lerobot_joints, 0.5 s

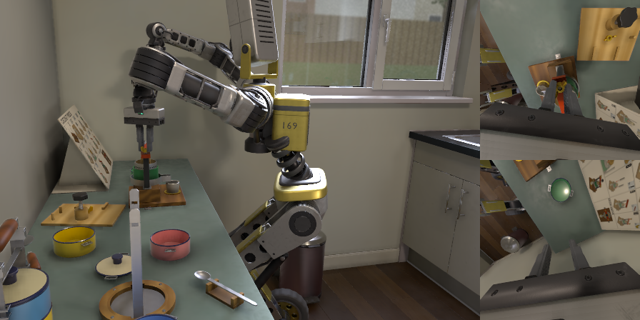R joints 128 39 -103 81 -63 105 -54, 459 -220 343, 0 0 -100, 99 13 0, 36. L joints 122 44 -111 119 -69 82 155, 366 159 189, -1 1 -100, 100 -5 -1, 16. Torso joints 239. Base. Camera -85 1312 465, 13 -96 -25, -99 -14 3
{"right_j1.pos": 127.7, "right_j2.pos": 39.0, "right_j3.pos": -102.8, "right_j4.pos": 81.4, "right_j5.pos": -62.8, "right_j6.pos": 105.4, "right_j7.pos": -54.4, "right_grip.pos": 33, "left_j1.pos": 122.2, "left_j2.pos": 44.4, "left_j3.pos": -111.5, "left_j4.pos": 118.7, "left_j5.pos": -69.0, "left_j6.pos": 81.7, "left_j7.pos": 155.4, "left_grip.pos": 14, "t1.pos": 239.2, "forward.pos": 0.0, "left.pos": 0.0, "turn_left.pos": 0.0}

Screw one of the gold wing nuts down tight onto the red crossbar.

{"right_j1.pos": 127.7, "right_j2.pos": 39.0, "right_j3.pos": -102.8, "right_j4.pos": 81.4, "right_j5.pos": -62.8, "right_j6.pos": 105.4, "right_j7.pos": -54.4, "right_grip.pos": 33, "left_j1.pos": 120.8, "left_j2.pos": 44.7, "left_j3.pos": -110.3, "left_j4.pos": 118.9, "left_j5.pos": -69.9, "left_j6.pos": 82.2, "left_j7.pos": 145.6, "left_grip.pos": 8, "t1.pos": 239.2, "forward.pos": 0.0, "left.pos": 0.0, "turn_left.pos": 0.0}
